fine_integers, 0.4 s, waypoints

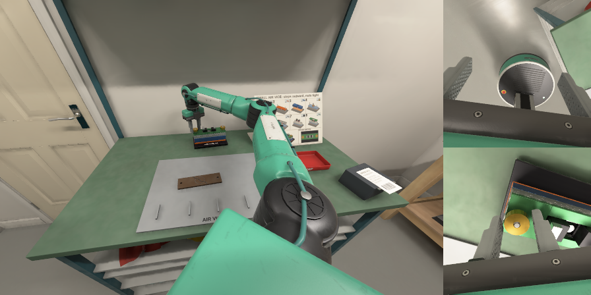R 623 -630 100, -1 0 -100, -31 -95 0, 37. L 671 208 326, 0 0 -100, 0 -100 0, 110. Base. Head -58 36. Camera 102 -76 511, 43 -69 -59, -85 -53 0
62323,-63025,10042,30995,-4967,-105,3742,67077,20843,32572,-31404,-18,45,11000,0,0,0,-10130,6232

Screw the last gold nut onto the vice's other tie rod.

62292,-63050,10026,31224,-3412,-148,42,67058,20838,32583,-31415,-19,26,11000,1,2,1,-10126,6232
